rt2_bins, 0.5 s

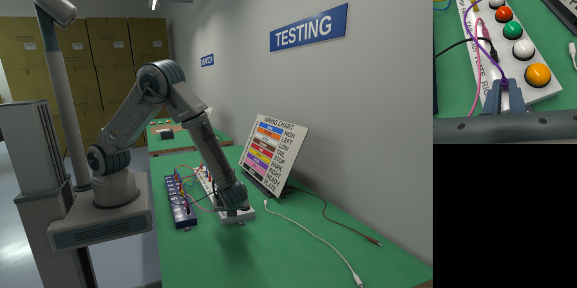R 447 -145 53, 23 72 -65, 96 -29 1, 10. Base. Camera 195 -852 514, 28 92 -28, 95 -30 -6

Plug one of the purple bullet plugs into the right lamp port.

0 128 128 128 128 128 128 182 128 128 128
